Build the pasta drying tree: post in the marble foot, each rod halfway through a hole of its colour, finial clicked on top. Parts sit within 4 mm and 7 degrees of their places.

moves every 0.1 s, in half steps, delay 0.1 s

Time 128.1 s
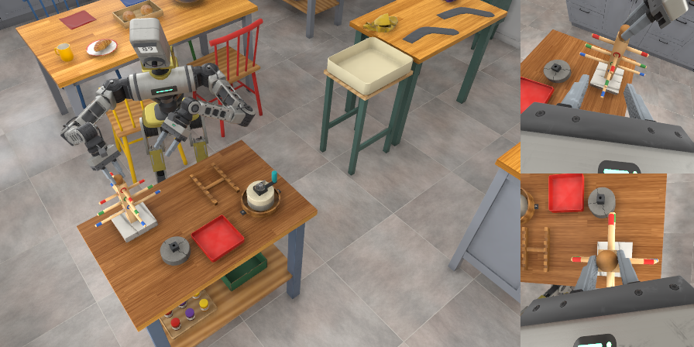C548 R355824542539587469437500422033e295817604 L393815572444557440427500569060e473825639

hold
R500502500500500500514
hold
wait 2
R500490500
R500472500
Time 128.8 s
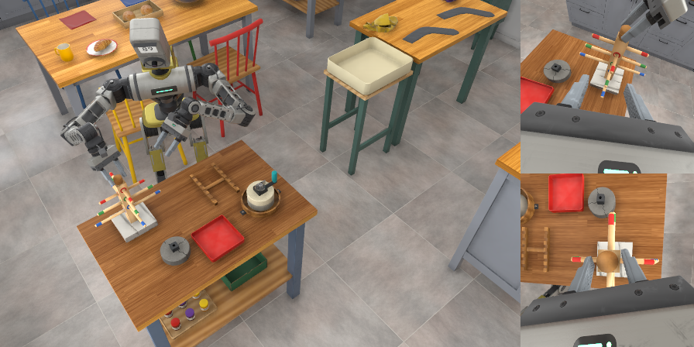C548 R355824542539587469437500422047e295818604 L393815572444557440427500569060e473825639

R503460499
R505460498
R505474496
R501488498
R500498500
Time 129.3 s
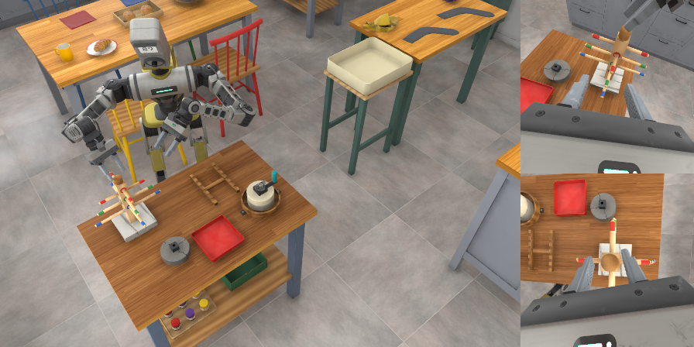C548 R356816542539587469437500422047e298812603 L393815572444557440427500569060e473825639

hold
hold
R500500500500500500461
hold
hold
hold
